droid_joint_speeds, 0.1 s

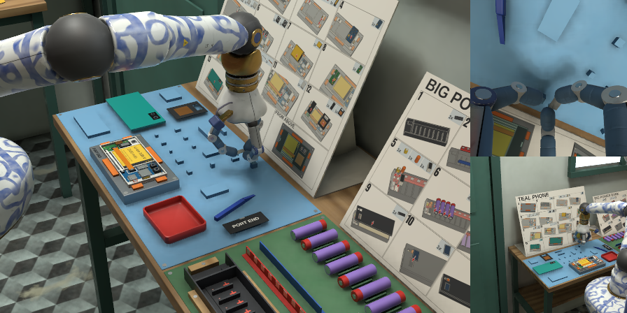R joints -113 -67 -110 82 -64 75 -69, 537 -270 38, 1 -1 -100, 24 97 -1, 18, tips 0 -16 131, 16 8 133, -15 8 133. Torso joints 479. Base. Camera -206 -1054 717, 57 62 -53, 73 -68 0

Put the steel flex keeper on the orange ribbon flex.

[0.53, 0.35, 0.16, 1.12, 0.02, -0.30, 0.52, 0.90, 0.000, 0.000, 0.000, 0.000, 0.000, 0.000, 0.000, 0.000, 0.000, 0.000, 0.000, 0.000, 0.00]
